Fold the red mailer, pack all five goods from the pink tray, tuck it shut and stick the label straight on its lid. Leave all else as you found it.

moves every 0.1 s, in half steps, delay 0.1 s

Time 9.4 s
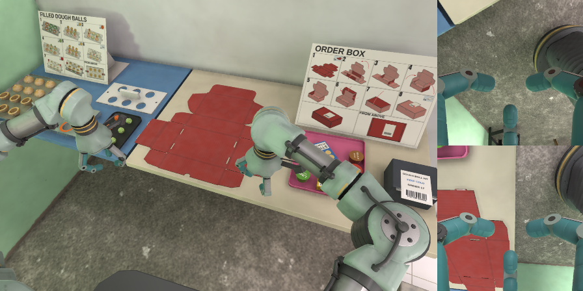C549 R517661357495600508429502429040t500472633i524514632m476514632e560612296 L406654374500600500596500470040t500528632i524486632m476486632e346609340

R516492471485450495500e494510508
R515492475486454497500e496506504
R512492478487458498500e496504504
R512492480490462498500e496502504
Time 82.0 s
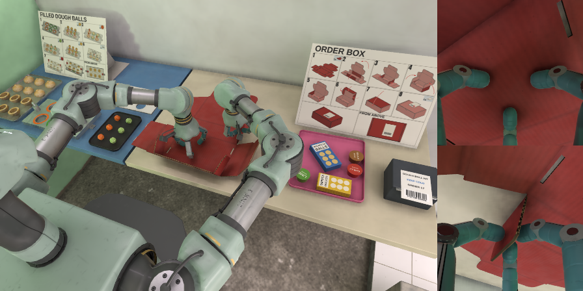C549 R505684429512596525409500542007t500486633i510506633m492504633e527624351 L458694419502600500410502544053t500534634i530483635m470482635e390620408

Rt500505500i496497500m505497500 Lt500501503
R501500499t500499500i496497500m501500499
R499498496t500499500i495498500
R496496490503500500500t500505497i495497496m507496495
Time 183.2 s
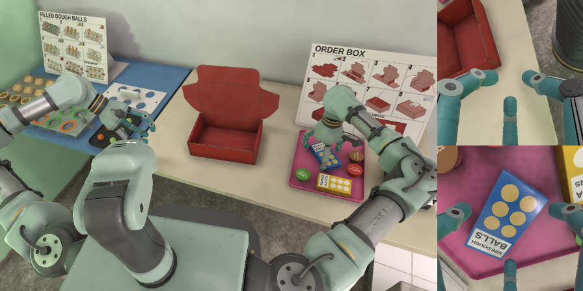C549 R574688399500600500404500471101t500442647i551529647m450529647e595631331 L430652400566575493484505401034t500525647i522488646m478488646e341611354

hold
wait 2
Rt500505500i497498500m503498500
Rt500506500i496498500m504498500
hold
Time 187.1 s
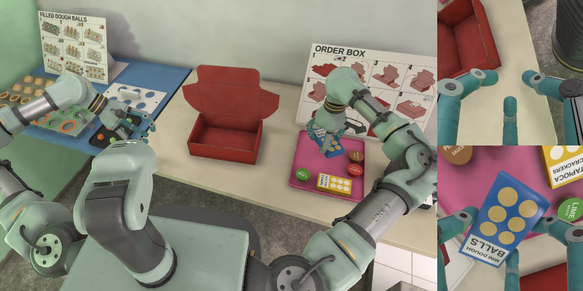C549 R568669400500600501403500474060t500451647i524520645m473519644e591618336 L430652400566575493484505401034t500525647i522488646m478488646e341611354

R341480534499524499500
R334492538500524500500
R334494541501526501500
R336494543501528501500
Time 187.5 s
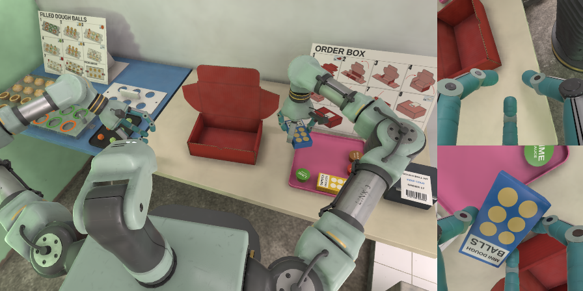C549 R541665407501600500401501488060t500451647i524520645m473519645e576612350 L430652401566575493484505401034t500525647i522488646m478488646e341611354

R336492546500528500500i494487496m504492498
R336492546500528500500
R335492548501528501500
R338492548501528501500
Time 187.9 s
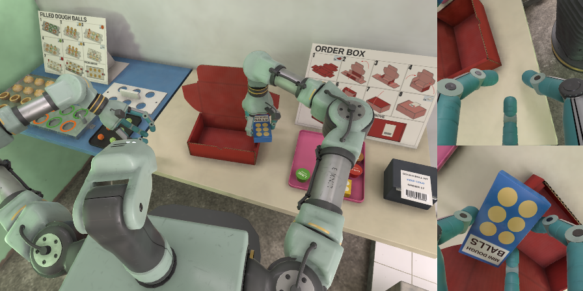C549 R512665416501600499400501505059t500451647i524520645m473519645e552608362 L430652401566575493484505401034t500525647i522488646m478488646e341611354

R342494546501528501500i495486497m503491498
R359516541501526501500
R385544533503522500500
R429576518
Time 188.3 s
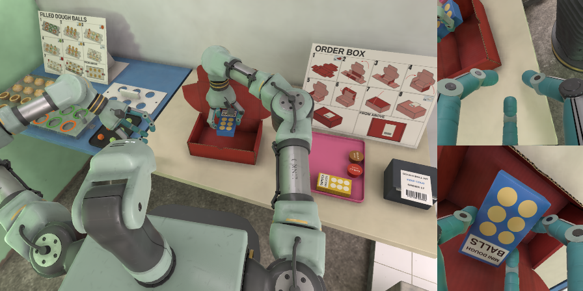C549 R485666425500600499402500521060t500451647i525519645m473519645e524611368 L429652401566575493484505401034t500525647i522488646m478488646e342611354

R466592508
R494596500501502501500
R503588497
R503568497
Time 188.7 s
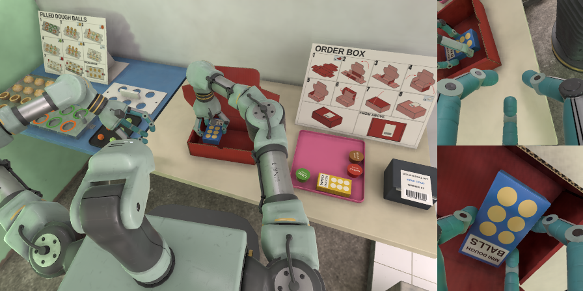C549 R478681427500600500403500525060t500451647i525519645m473519645e520621370 L430652401566575493484505401034t500525647i522488646m478488646e342611354

R501548496
R501524496
hold
Ri495486496m502492498
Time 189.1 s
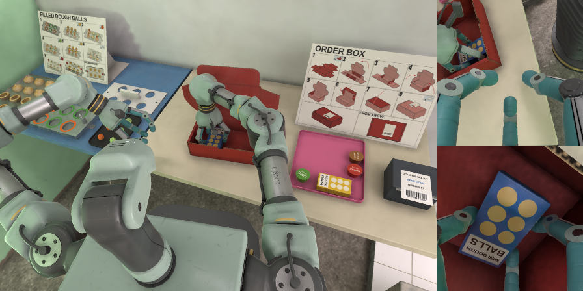C549 R478690427500600500403500526060t500451647i525519645m474519645e520625370 L430652401566575493484505401034t500525647i522488646m478488646e342611354

hold
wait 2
Rt500517497i496485497m501492499
hold
R503498497
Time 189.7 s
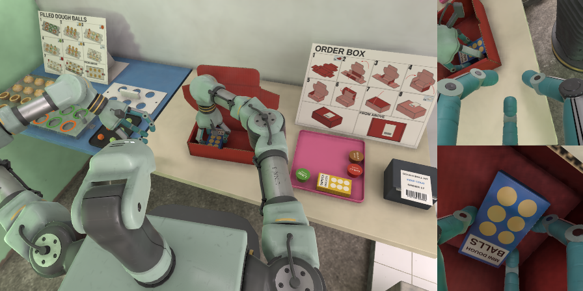C549 R478690427500600500403500526060t500450647i525519645m473519645e521625370 L430652401566575493484505401034t500525647i522488646m478488646e342611354

hold
hold
Rt500509499i497494499m500496500
Rt500500501i499500500m500499500
Rt500498500i501501500m499501500
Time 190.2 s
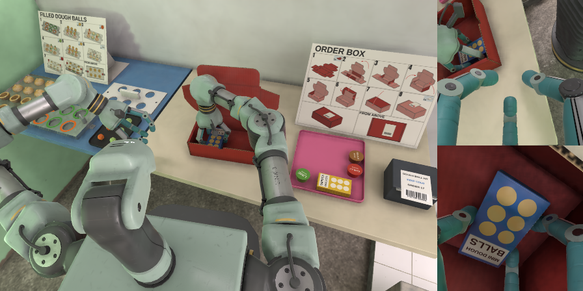C549 R478690427500600500403500525062t500448647i525520646m473519645e520625370 L430652401566575493484505401034t500525647i522488646m478488646e342611354

Rt500497500i503501500m497501500
Rt500497500i504501500m496502500
Rt500493500i513505501m487506501
Rt500491500i521508501m482508502
Rt500495499
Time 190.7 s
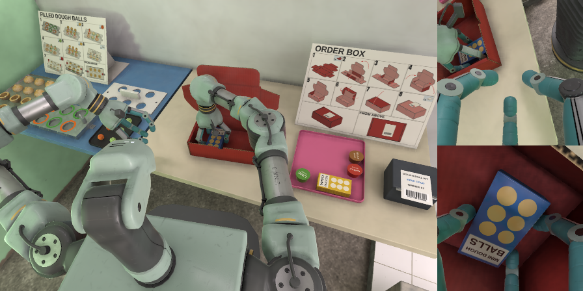C549 R478690427500600500403500525076t500443647i533523646m466523646e521625370 L430652401566575493484505401034t500525647i522488646m478488646e342611354

Rt500501500i511504500m490503501
Rt500505500
hold
hold
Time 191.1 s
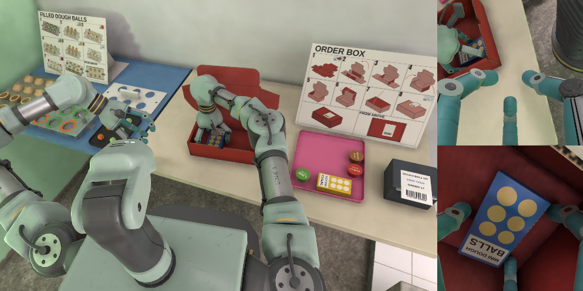C549 R478690427500600500403500525095t500443647i547528647m453527647e521625370 L430652401566575493484505401034t500525647i522488646m478488646e342611354

R501456496t500498500i503501500m496502500
R503414494
R507380493500502500500i503501500e494426494
R517376489500508500500
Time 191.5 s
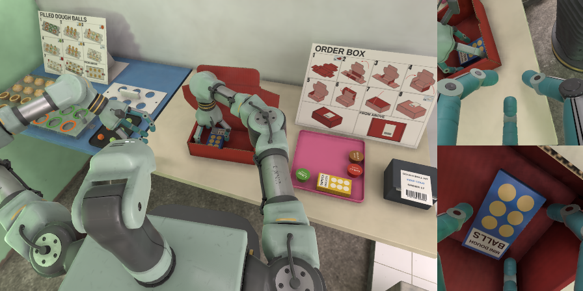C549 R479679427500600500403500526100t500442647i550529647m450529647e521619370 L430652401566575493484505401034t500525647i522488646m478488646e342611354

R550396471500528500500
R587424452500548500500
R623458435500568500500
R639482425500578500500
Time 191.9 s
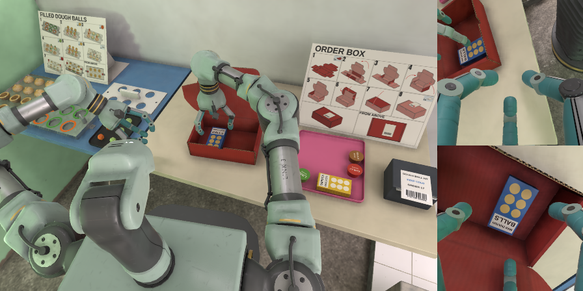C549 R488665422500600501410500543101t500441647i550529647m449529647e537605366 L429652401566575493484505401034t500525647i522488646m478488646e342611354

R646498421499582501500
R646502418497584500500
R646504418497584500500
R646504418497584500500
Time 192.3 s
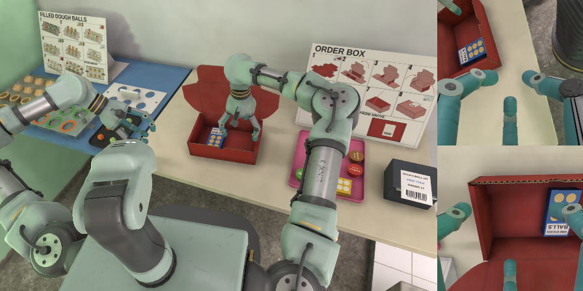C549 R512664409500600501440499580101t500441647i550529647m449529647e563598354 L430652401566575493484505401034t500525647i522488646m478488646e341611354

R647504419499580501500
R647500419499576501500
R646498421500568500500
R644494419499560499500
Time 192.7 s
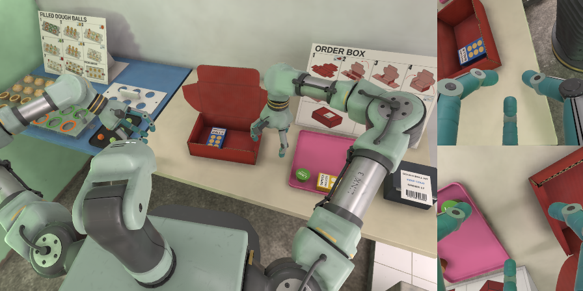C549 R541665393500600501489499599101t500441647i550529647m449529647e583595337 L430652400566575493484505401034t500525647i522488646m478488646e341611354

R643494421499556499500
R644492419499552499500
R646492421500552500500
R636492425500548500500
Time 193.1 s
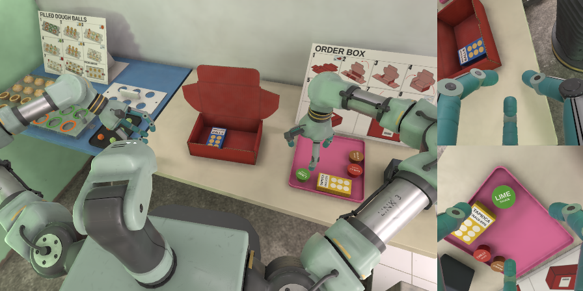C549 R563664381500600501518499598101t500441647i550529647m449529647e598596316 L430652400566575493484505401034t500525647i522488646m478488646e342611354

R594494445497534500500
R547496471
R511496492499506499500
R500498500
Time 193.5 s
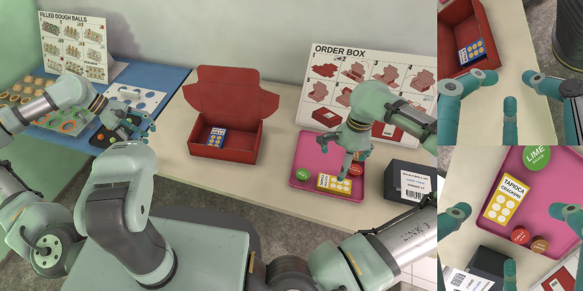C549 R578664372499600500536500593101t500441647i550529647m449529647e603599307 L430652400566575493484505401034t500525647i522488646m478488646e342611354

hold
R499504499t500502500
R500534497500498500500t500501500i499500500m501499500
R497566497500496500500
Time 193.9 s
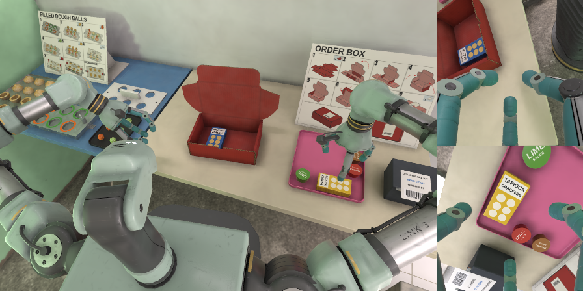C549 R578665373500600500537500593100t500443647i550529647m449529647e603599307 L430652400566575493484505401034t500525647i522488646m478488646e342611354

R497586497
R497586497
R500576497
R500566497
